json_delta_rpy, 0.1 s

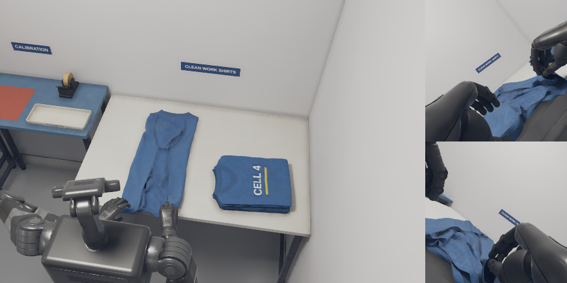R 387 -95 861, 72 16 -68, 66 15 73, 0, tips 16 43 122, 21 57 125, 4 57 125, -13 52 122, -28 54 110. L 344 75 872, 59 -26 -77, -70 32 -64, 50, tips 15 -14 125, 21 -79 125, 4 -79 125, -13 -80 122, -28 -81 110. Base. Camera -537 -375 2444, 65 6 -76, 14 -99 4

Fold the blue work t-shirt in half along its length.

{"right": {"position": {"x": -0.2, "y": 1.7, "z": 1.6}, "rotation": {"roll": 0.1, "pitch": -0.6, "yaw": 0.0}}}
